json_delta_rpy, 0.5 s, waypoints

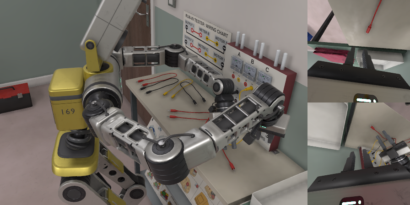R 522 -300 234, 29 37 -88, -79 61 0, 23. L 473 -178 106, 1 -57 -82, 100 2 -1, 23. Base. Camera 111 -972 798, 10 85 -52, 99 -13 -1

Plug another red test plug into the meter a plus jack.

{"right": {"position": {"x": -0.1, "y": 0.1, "z": 0.4}}, "left": {"position": {"x": 23.9, "y": 7.8, "z": -56.0}, "rotation": {"roll": -0.1, "pitch": -0.3, "yaw": -0.3}}, "base": {"forward": 0.3, "left": 0.0, "turn_left": 0.0}}
